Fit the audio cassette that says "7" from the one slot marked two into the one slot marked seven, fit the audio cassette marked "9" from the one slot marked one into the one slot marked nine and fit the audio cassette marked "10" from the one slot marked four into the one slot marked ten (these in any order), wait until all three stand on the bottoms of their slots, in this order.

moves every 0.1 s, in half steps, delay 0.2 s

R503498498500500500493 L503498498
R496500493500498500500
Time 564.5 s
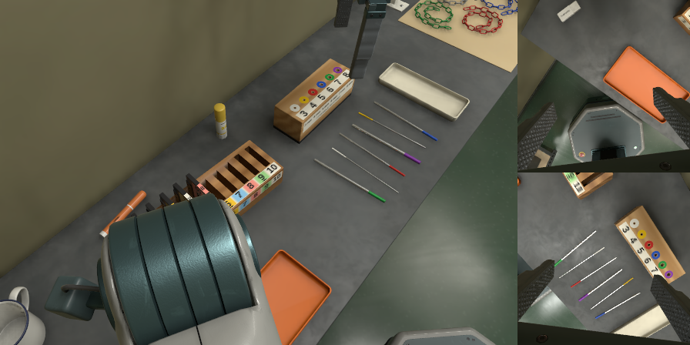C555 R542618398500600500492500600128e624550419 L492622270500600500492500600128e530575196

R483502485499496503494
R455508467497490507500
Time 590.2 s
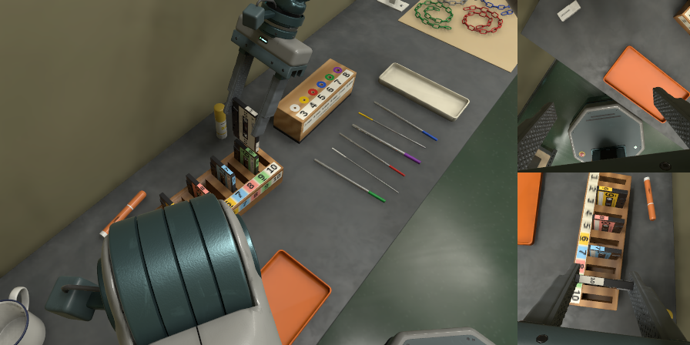C555 R497643377469590470430500571063e597575424 L492622270501600500492500600128e530574196

R512558507
R506548501
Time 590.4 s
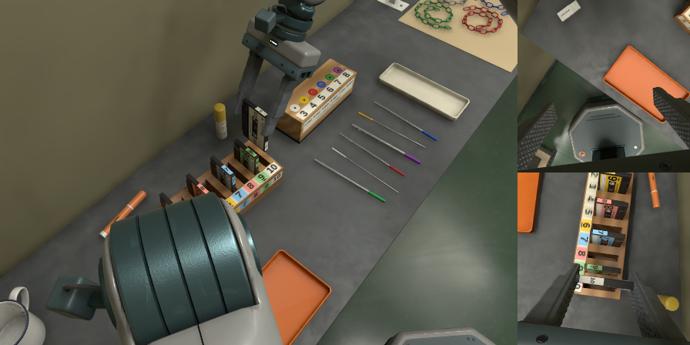C555 R501650381470591470430500571063e602585427 L492622270500600500492500600128e530574196

R504532499
R504520499
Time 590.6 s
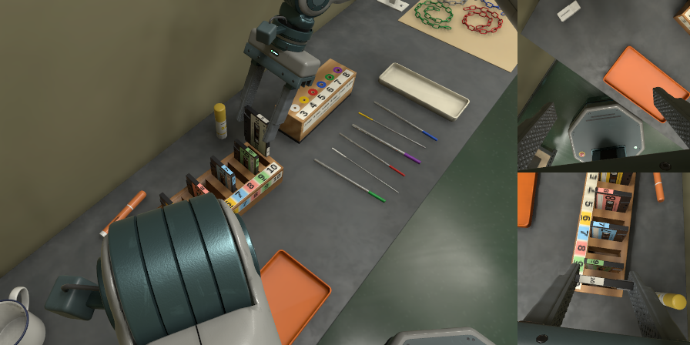C555 R501654381470591471430500571063e602586427 L492622270501600500492500600128e530574196

R502508499
hold
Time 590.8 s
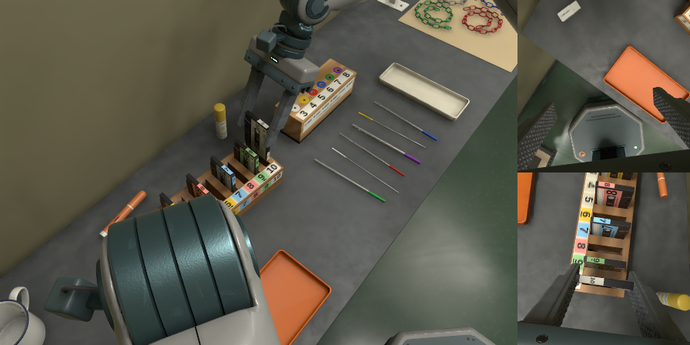C555 R501657381470591471430500571063e602586428 L492622270501600500492500600128e530574196

hold
hold
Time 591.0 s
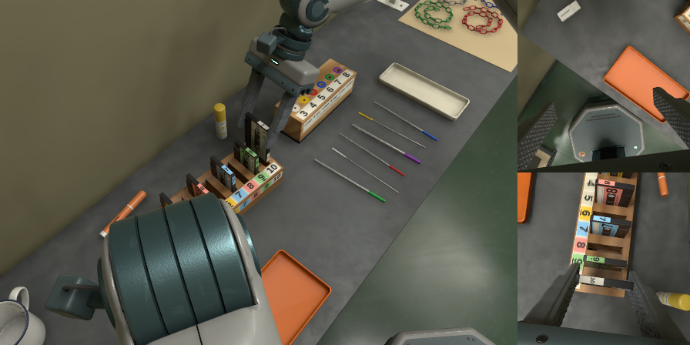C555 R501658381470591471430500571063e602586428 L492622270500600500492500600128e530574196

hold
R503500498
R503504498
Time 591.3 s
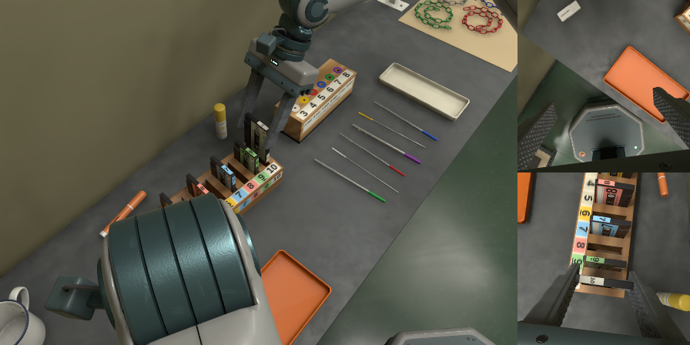C555 R501658381470591471430500571063e602586428 L492622270500600500492500600128e530574196

R503508498
R504510499
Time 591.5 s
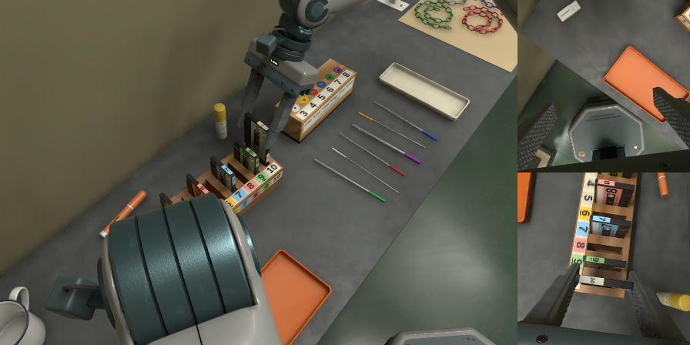C555 R501658381470591471430500571063e602586428 L492622270500600500492500600128e530574196

R504512499
R504512499
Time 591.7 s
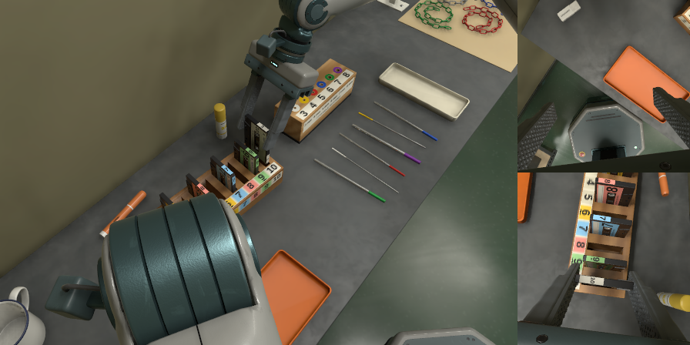C555 R501659381470591471430500571063e601586428 L492622270500600500492500600128e530574196

R503512498
R503512498
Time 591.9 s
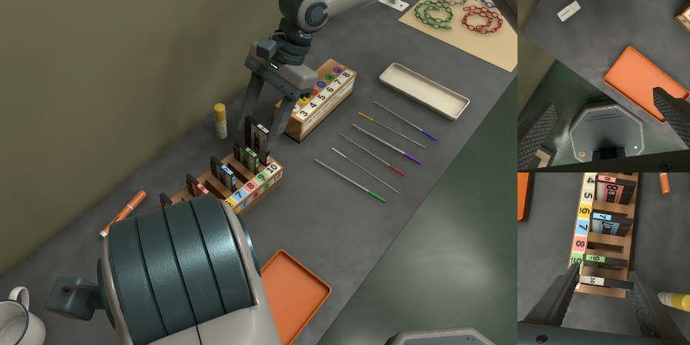C555 R501660381470591471430500571063e601587428 L492622270500600500492500600128e530574196

R503512498
R503512498
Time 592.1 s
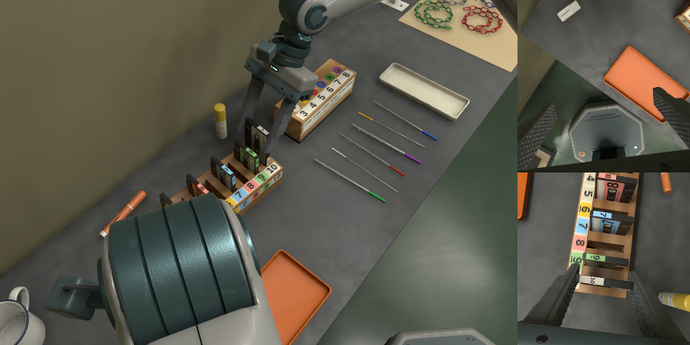C555 R501662381470591471430500571063e601587428 L492622270500600500492500600128e530574196

R503512498
R503512498
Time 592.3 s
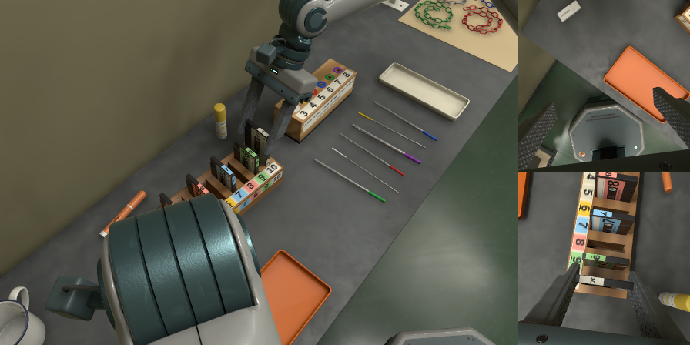C555 R501663381470591471430500571063e601587428 L492622270500600500492500600128e530574196

R502510499
R502510499
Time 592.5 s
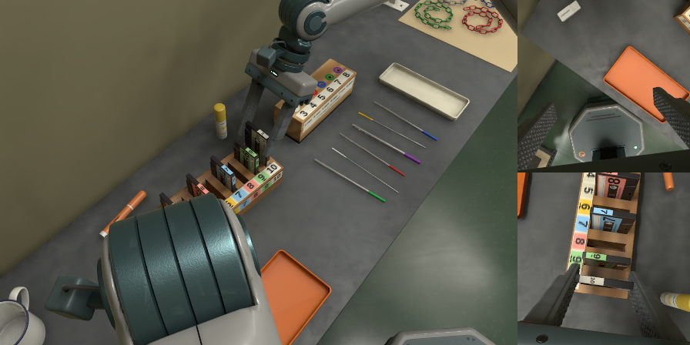C555 R501664381470591471430500571063e601587427 L492622270500600500492500600128e530574196

R502510499
R503512498
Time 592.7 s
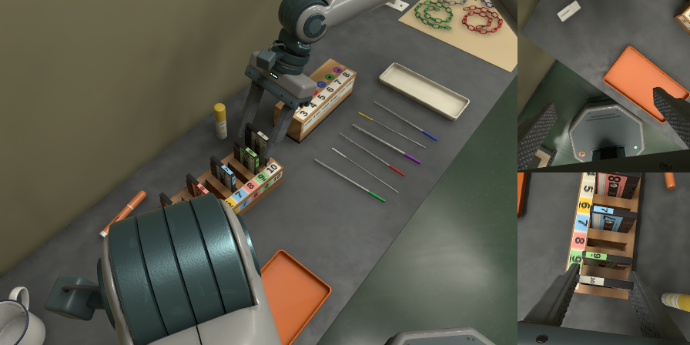C555 R501665381470591471430500571063e601587427 L492622270500600500492500600128e530574196

R503512498
R503512498
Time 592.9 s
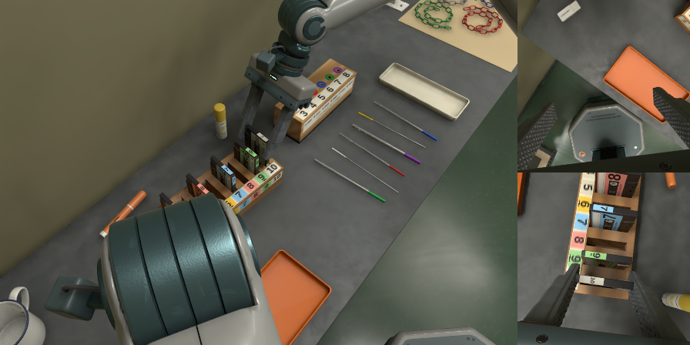C555 R501667381470591471430500571063e600587427 L492622270500600500492500600128e530574196

R503510498
R504512499
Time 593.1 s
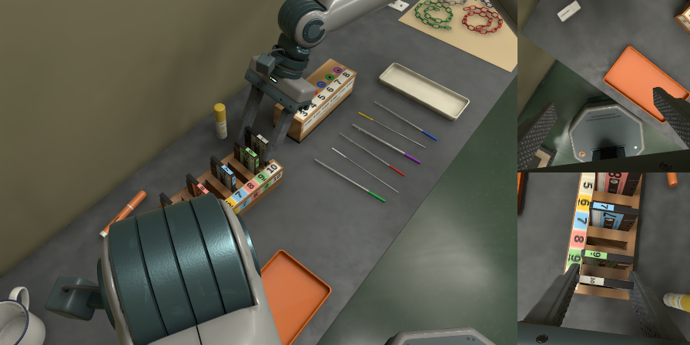C555 R501668381470591471430500571063e600587427 L492622270500600500492500600128e530574196

R504512499
R504512499
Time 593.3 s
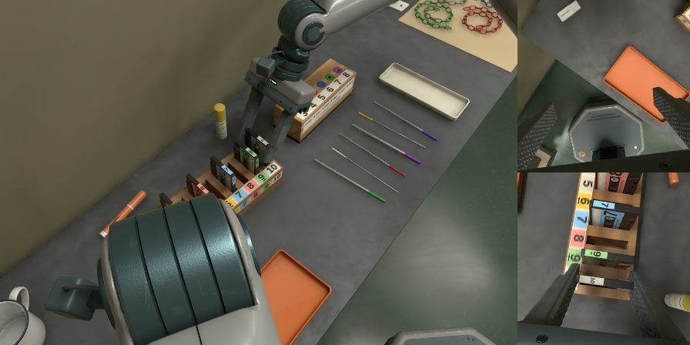C555 R501669381470591471430500571063e600587427 L492622270500600500492500600128e530574196

R503510498
hold
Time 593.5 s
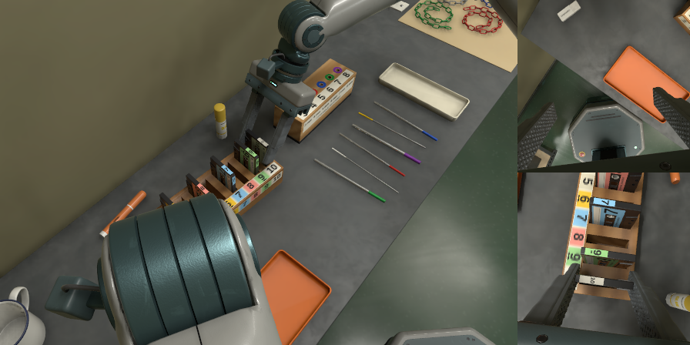C555 R501670381470591471430500571063e600587427 L492622270500600500492500600128e530574196

hold
hold
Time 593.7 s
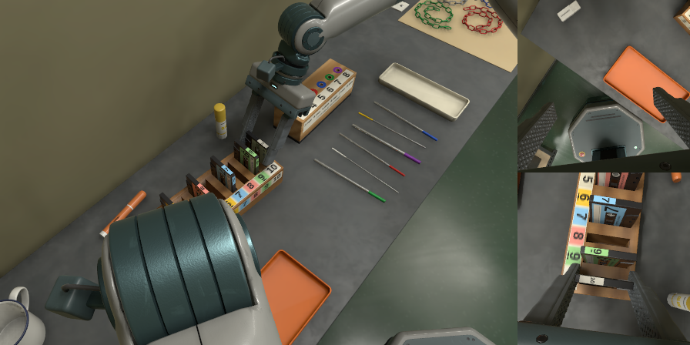C555 R501671381470591471430500571063e599587427 L492622270500600500492500600128e530574196

R502500499500500500521
hold
hold
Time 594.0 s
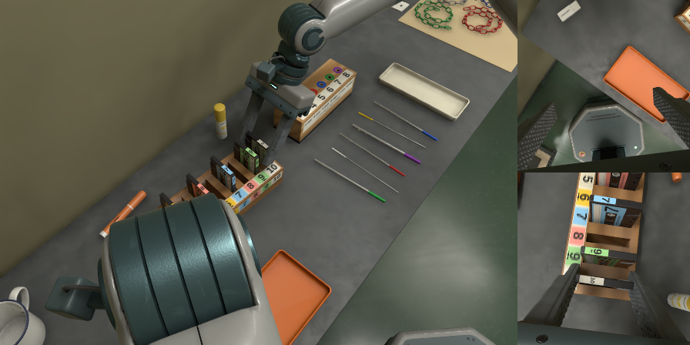C555 R501671381470591471430500571063e599587427 L492622270500600500492500600128e530574196

hold
R503492498
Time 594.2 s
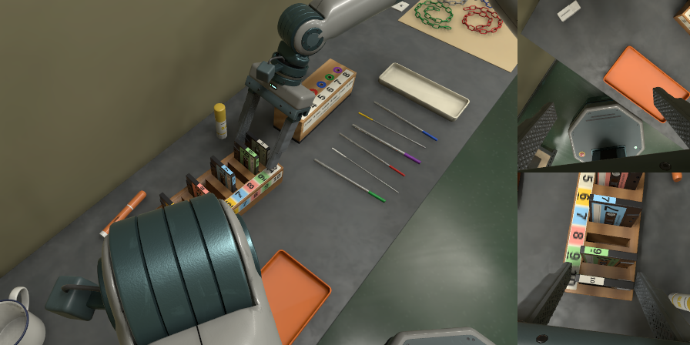C555 R501672381470591471430500571084e599587427 L492622270501600500492500600128e530574196

R503482498
R503466498
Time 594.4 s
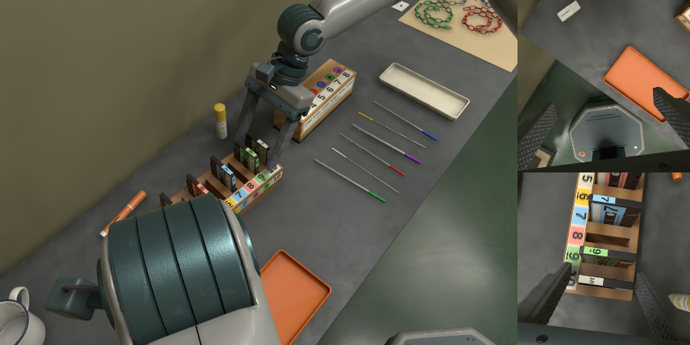C555 R501671381470591471430500571084e599587427 L492622270501600500492500600128e530574196

R503438498
R503414498
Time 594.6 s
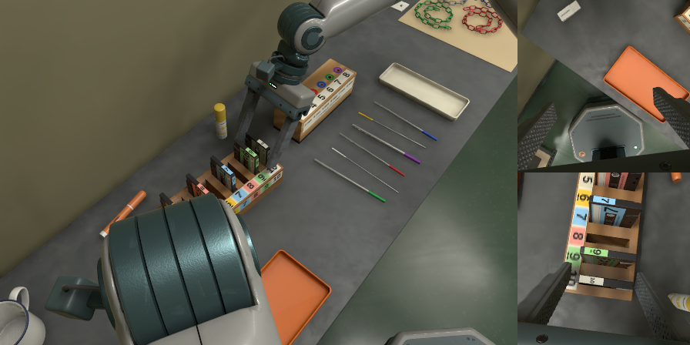C555 R501670381470591471430500571084e600587427 L492622270501600500492500600128e530574196

R503398498
R503396498
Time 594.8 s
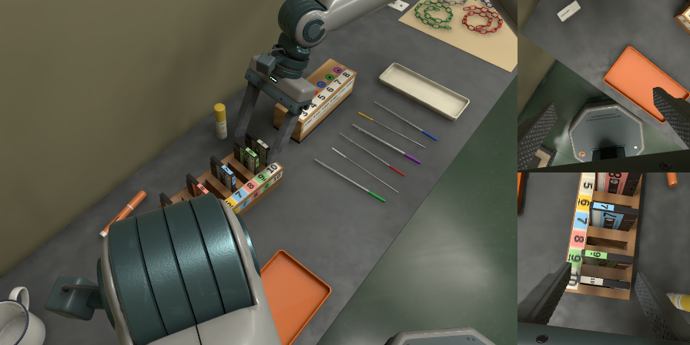C555 R501665381470591471430500571084e600587427 L492622270501600500492500600128e530574196

R503406498
R502424499
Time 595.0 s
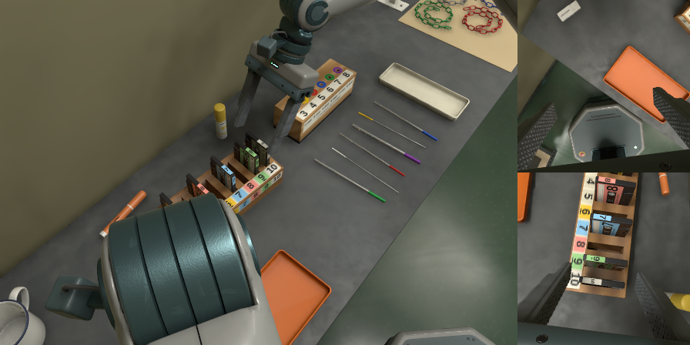C555 R501655381470591470430500571084e602586428 L492622270501600500492500600128e530574196

R502446499
R502466499
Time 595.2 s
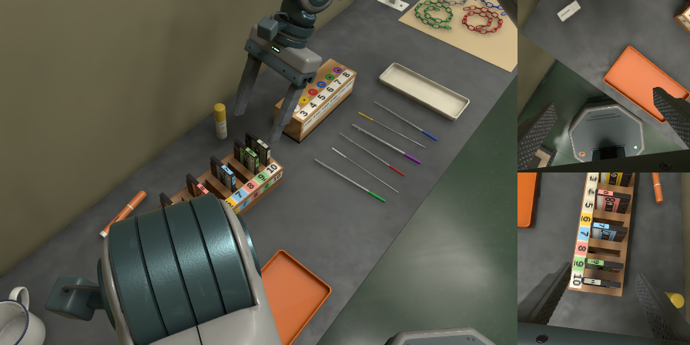C555 R501648381470591471430500571084e602584427 L492622270501600500492500600128e530574196

R503482498
hold
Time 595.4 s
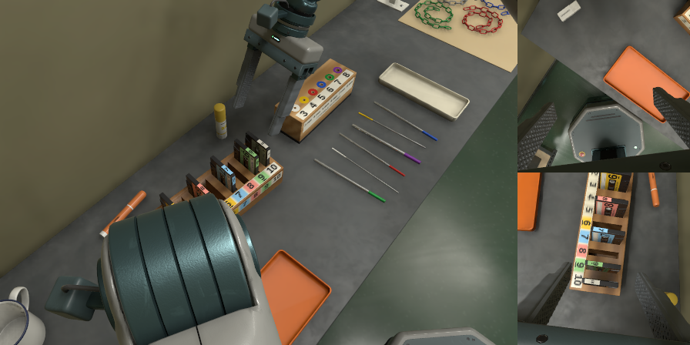C555 R501644381470591471430500571084e602583427 L492622270501600500492500600128e530574196

hold
hold
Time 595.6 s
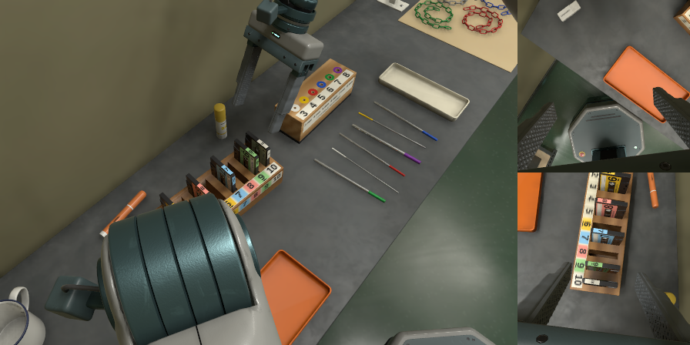C555 R501644381470591471430500571084e602582427 L492622270501600500492500600128e530574196

hold
hold
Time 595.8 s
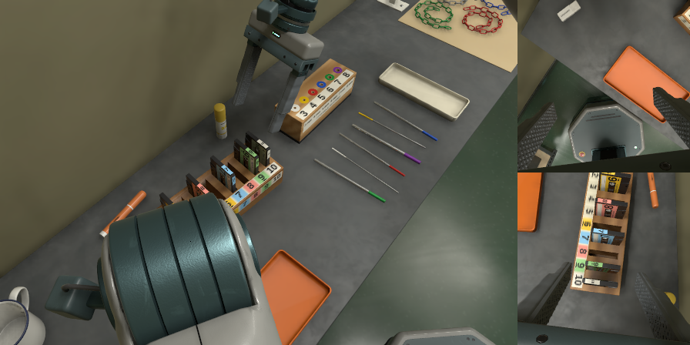C555 R501644381470591471430500571084e602582427 L492622270501600500492500600128e530574196

hold
hold
